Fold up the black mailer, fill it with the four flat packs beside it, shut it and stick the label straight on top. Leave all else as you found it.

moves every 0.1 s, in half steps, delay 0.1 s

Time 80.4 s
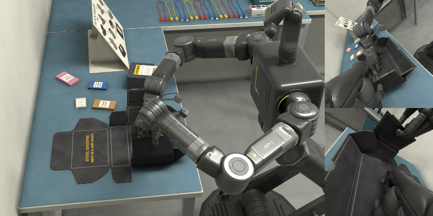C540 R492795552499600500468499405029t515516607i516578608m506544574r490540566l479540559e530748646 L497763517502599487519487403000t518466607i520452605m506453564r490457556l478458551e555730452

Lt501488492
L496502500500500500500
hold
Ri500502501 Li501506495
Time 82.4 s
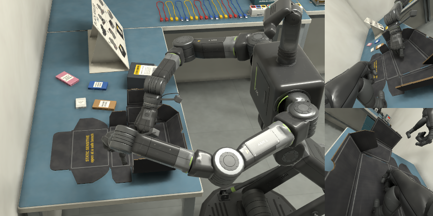C540 R492795552499600500468499405029t515516607i516578607m506544574r490540566l479540559e530748646 L469761500497600509535509407029t516484607i516423607m506456573r490459564l479461557e549731459

L486612499e500546512
Ri499500502 L493606504e502542508
L495596508
L496576509
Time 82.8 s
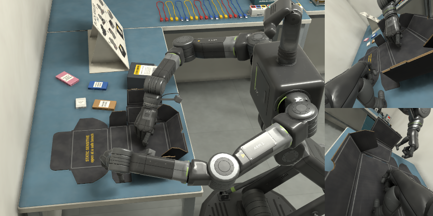C540 R492795552499600500468500405029t515516607i516578607m506544574r490540566l479540559e530747646 L466784499497600509535509407028t516483607i516423607m506457574r490459566l478461559e548740462

L496556509
L496536509
L496520514
L496508516
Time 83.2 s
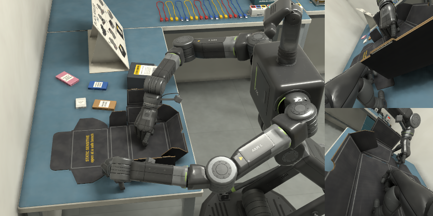C540 R492795552499600500468499405030t515516607i516577608m506544574r490540566l479540559e530748646 L466794501497600509535509407028t516483607i516423607m506457574r490459566l478461559e548746464

L495502519
L495496515
L495486512
Rt498501502 L495474512
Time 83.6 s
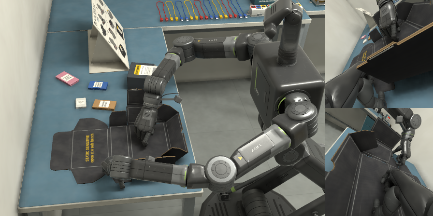C540 R492795552499600500468500405030t515516607i516577608m506544574r490540566l479540559e530748646 L466794503497600508536509407030t515485607i516423607m506457574r490459566l478461559e548746465

L495462515t501498499
L495456519
L494452529t502497498
L494452536
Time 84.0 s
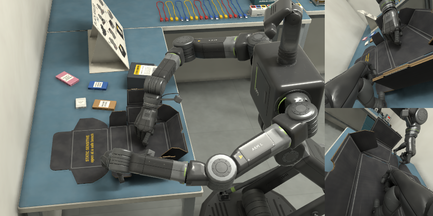C540 R492795551499600500468500405030t515516607i516577608m506544574r490540566l479540559e530748646 L465787505496600508535509407031t515486608i516423607m506457574r490459566l478461559e548744465

L492458546t501496498
Rt498502502i499501501 L492468553t501497499e486478515
L491478559
L490490562
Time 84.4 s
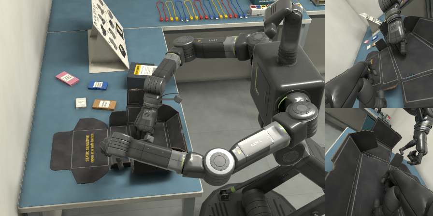C540 R492795552499600500468499405030t515516607i516577608m506544574r490540566l479540559e530748646 L465779512496600508535509407027t516482606i516423607m506457574r490459566l478461559e545739467

L490500562
L490516557t500501500
Ri500501501 L490532550
L492542542
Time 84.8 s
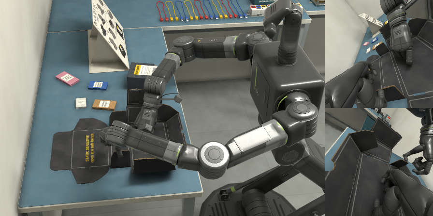C540 R492795552499600500468499405029t515516607i516578607m506544574r490540566l479540559e530748646 L463779525497600508535509407027t517482606i516423607m506457574r490459566l478461559e542739472

L494546536t500497500i501504499m500500499
Ri500500501 L495546531504500502500t500496500m500500498r500500498l501499498
L495546524510500506500m500500497r500500497
L498538513512500505500t500496500i500503500m500500497l501499498
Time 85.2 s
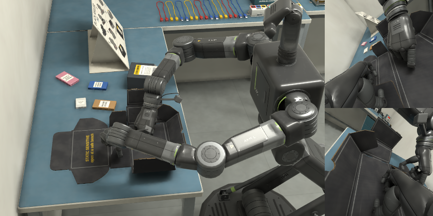C540 R492795552499600500468500405029t515517607i516578607m506544574r490540566l479540559e530748646 L462787532496599510535511407023t516480606i517426607m506457572r490459565l479461558e541743477

L498522504t500497499i500503500r500500498l500500498
L500496488499500498500t500496499i500503499m500500497r500499497l500500498
L502466468491500496500t501495499i501504499l500500498
L501456462488500495500t501495499i501505499
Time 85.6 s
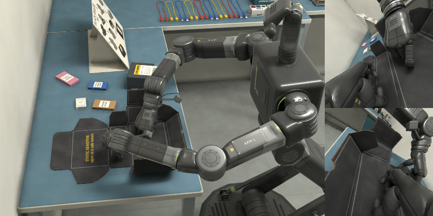C540 R492795552499600500468500405029t515517607i516578607m506544574r490540566l479540559e530748646 L463790533495599514535515407018t516476605i517429606m506457570r490459562l479460556e542747477

L500472477t501496500i501505500r500500499
Lt500497500m500499499r500500499
Lt500499501i499501501
Ri500499502 L496502498t501499501i500501501m500500501r500500501
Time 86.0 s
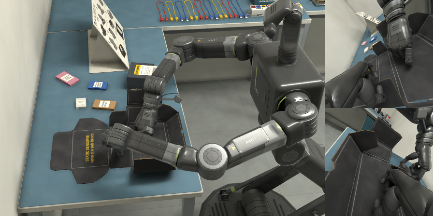C540 R492795552499600500468500405029t515517607i516578607m506544574r490540566l479540559e530747646 L463785528496600508535509407010t517471605i518435606m506456568r490459560l478460555e542743475

Lt500503502i499498502m500501507r500501503l500501502
Rt498501502 L495500496498500501500t500503501i500500501r500501506l500501505
L489494481493506509500t500499500i500501500m500500504r500501504e499486494
L482488462489514516500t500496499i500503499m500499499r500500501l501500501e500480488
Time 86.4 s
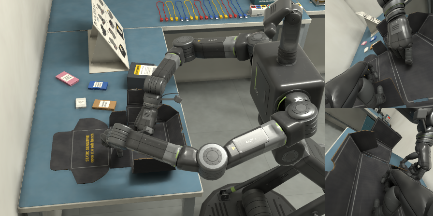C540 R492795552499600500468499405029t515516607i516577608m506544574r490540566l479540559e530748646 L463784527496600508535509407012t517473606i517434608m506457574r490460564l478461558e542743475

L488490452487520522500t501495499i501504499m500500497r500499498l501499498
L500496453485520523500t501495499i501504499m500500497r500500497
L507500456485518523500t501496499i501504499m500500497r500500497l500500498
L507502461488516519500t500496499i500504499m500500497r500500497l500500498
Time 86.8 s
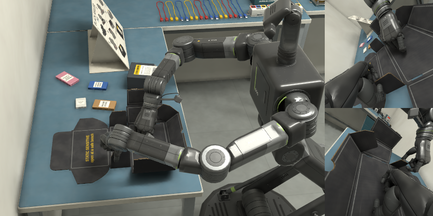C540 R492795552499600500468499405029t515516607i516577608m506544574r490540566l479540559e530748646 L461782518481598499522504402004t518467605i518439606m506457571r490460563l479460557e544740470

L505502476493512511500t499502501i499500501m500500504r500500504l500501503
Lt500501500i500501500r500500504l500500503
L497502499t500502502i500498502m500499504r500499503
Lt500499501i500501501m500499503r500500501l500500501
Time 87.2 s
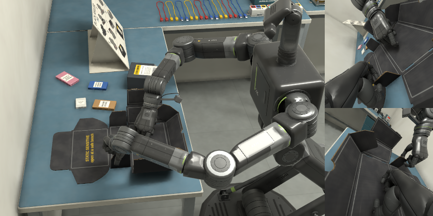C540 R492795552499600500468499405029t515516607i516577608m506544574r490540566l479540559e530748646 L462782514474596497515501401003t518466606i518440607m507457571r490460565l479461558e546741465

Lt499496501i500504501
Lt499495500
Lt500496500i501505500
Ri500500501 Li500505500
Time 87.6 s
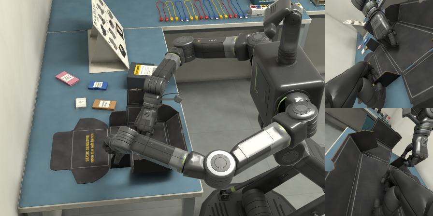C540 R492795552499600500468499405029t515516607i516577608m506544574r490540566l479540559e530748646 L462782514474596497515501401000t517463607i518443608m507456572r490460566l478461559e546741465

Li500505500
Lt500499500i500500499
Rt498502502 Lt500501499i500501499
Ri500499501 Lt501496497i501505497m499500500r500500499l501500499
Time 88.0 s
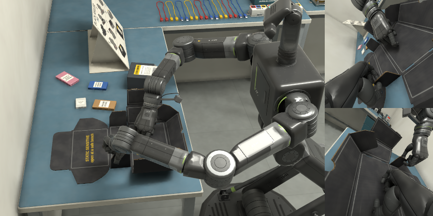C540 R492795552499600500468499405029t515516607i516578608m506544574r490540566l479540559e530748646 L462782514474596497515501401000t517462607i519446608m507456573r490460566l478461559e546741465

Lt501491494i502510494m500500498r500500497l501500497
L499504498t502487492i503513492m500500497
L513494502498500504500m500500497r500500497
L530482503498500508500m500500497r500500497l501499497
